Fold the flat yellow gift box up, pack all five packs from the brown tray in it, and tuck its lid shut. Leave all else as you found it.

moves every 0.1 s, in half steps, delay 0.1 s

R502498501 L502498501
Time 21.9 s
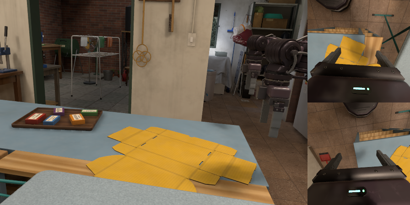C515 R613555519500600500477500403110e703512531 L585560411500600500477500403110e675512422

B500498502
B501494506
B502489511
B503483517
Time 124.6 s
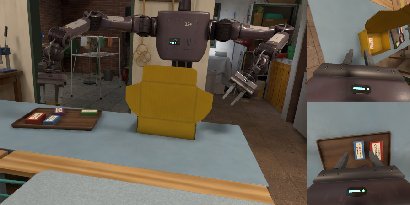C515 R390577502500597474400500500065e416483587 L581563495436572474425450543034e668488572

hold
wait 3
R503498503
hold
hold
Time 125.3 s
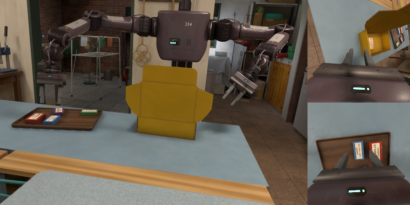C515 R390577502499597474400500500065e416483586 L581563495436572474425450543034e668488572

R502498501
hold
R502502501
R503516503500498500500
R502534506
R502556506
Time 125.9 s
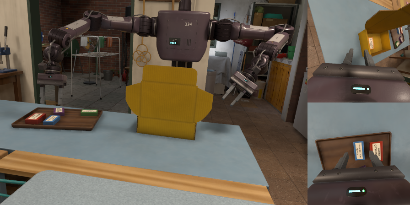C515 R390578502500597474400500500065e417484586 L581563495436572474425450543034e668488572

R503570503
R502562501500500500500
R501546502
R501530504
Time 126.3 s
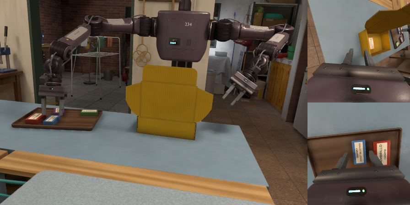C515 R391592502500597475400500499065e418490582 L581563495436572474425450543034e668488572

R501518504
hold
R502500501
R502498501500500500497
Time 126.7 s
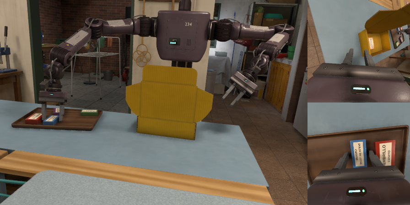C515 R391597503500597474400500499065e419493581 L581563495436572474425450543034e668488572

hold
hold
R501498502500500500497
hold
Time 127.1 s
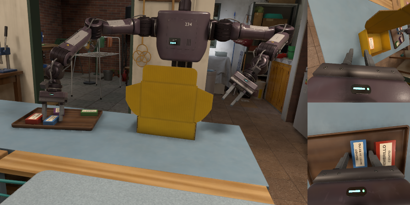C515 R391597502500597474400500499062e419493581 L581563495436572474425450543034e668488572

R501498504500500500497
hold
R501498502500500500497
hold
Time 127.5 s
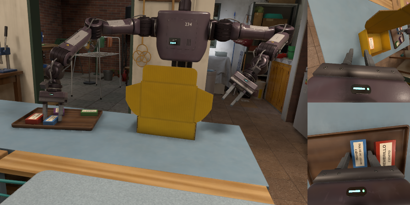C515 R391597503500597475400500499056e419493581 L581563495436572474425450543034e668488572

R501498502500500500497
hold
R502498501500500500497
hold
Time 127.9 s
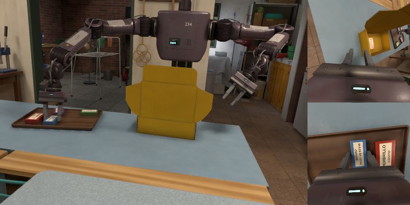C515 R390597502500597475400500499050e419493581 L581563495436572474425450543034e668488572

R501498504500500500497
R501498504
R501498502498500501497
hold
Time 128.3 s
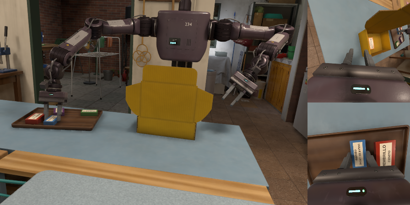C515 R391597503500597475400500499045e419493581 L581563495436572474425450543034e668488572

R501498502500500500500
R501498502500500500497
hold
hold
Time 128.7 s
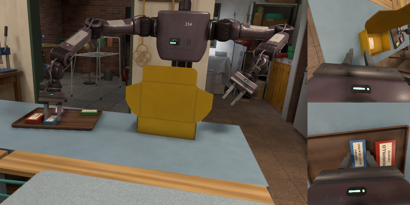C515 R391597502500597474400500499044e419493581 L581563495436572474425450543034e668488572

R501488502
R502478501
R505464503
R512452505
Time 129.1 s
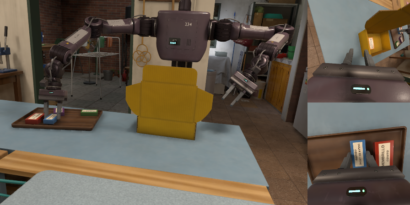C515 R391594502500597474400500499044e419492582 L581563495436572474425450543034e668488572

R528448511500502500500
R546452514
R568462520500504500500
R588470523
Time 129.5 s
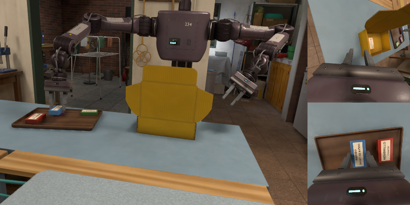C515 R398584504500597474400500501044e416486588 L581563495436572474425450543034e668488572

R599476526500504500500e493484527
R602480529500506500500
R604482529499506498500
R603480527501504498500
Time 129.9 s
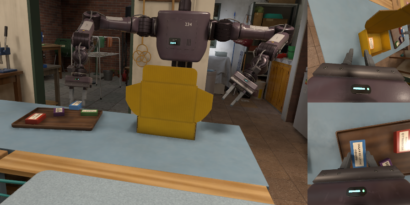C515 R420579510498597474400499505044e413483596 L581563495436572474425450543034e668488572

R604480529502504499500
R604480529500506500500
R603482527500506500500
R602482523500504500500e514486461
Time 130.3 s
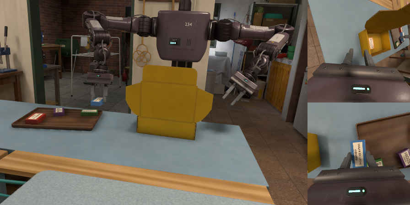C515 R443575515497597474400500509044e413483596 L581563495436572474425450543034e668488572

R602486517500504500500
R602490509500506500500
R605496495501506498500
R604500485501504498500
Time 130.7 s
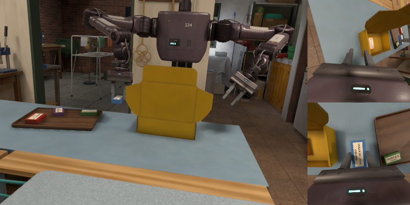C515 R465573517496597474401499513044e417481586 L581563495436572474425450543034e668488572

R604502479500504500500
R604502477500506500500e573498407
R603502475e578498416
R601504476499504498500e583502425
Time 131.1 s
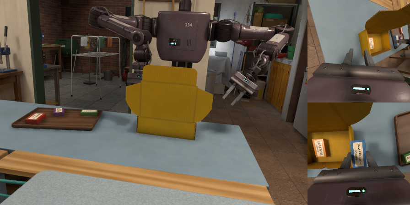C515 R488573512495597475401500516044e429480566 L581563495436572474425450543034e668488572

R590504479499506498500e576510439
R574500481e569510451
R553500487498502501500
R534500495
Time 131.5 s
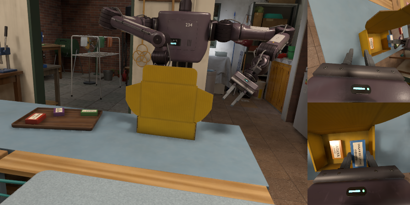C515 R507574506495597475402500519044e446481552 L581563495436572474425450543034e668488572

R514498498
hold
hold
hold
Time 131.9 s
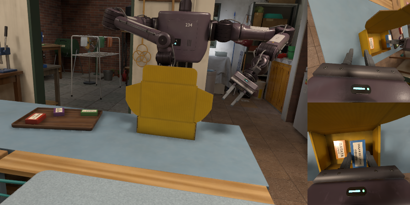C515 R510574506495597475402500520044e450482550 L581563495436572474425450543034e668488572

hold
hold
R496498501
hold
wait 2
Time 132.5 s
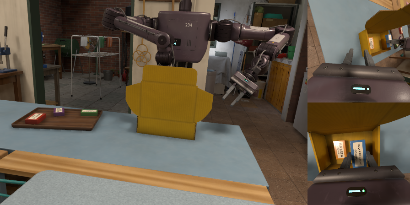C515 R510574505495597475402500520044e450482550 L581563495436572474425450543034e668488572

R498518499500502500500
R496542495
R496566495499502498500
R497580497
